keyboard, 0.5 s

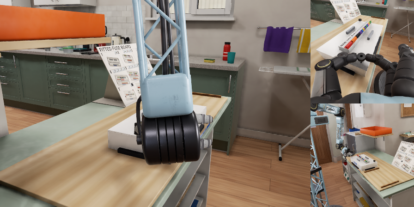R 38 256 619, 4 34 94, 100 1 -5, 19, tips 0 -25 158, 30 107 170, 0 17 161, -30 107 170. Camera 352, 1 29 96, 100 -2 0

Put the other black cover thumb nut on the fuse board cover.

> f11 x15
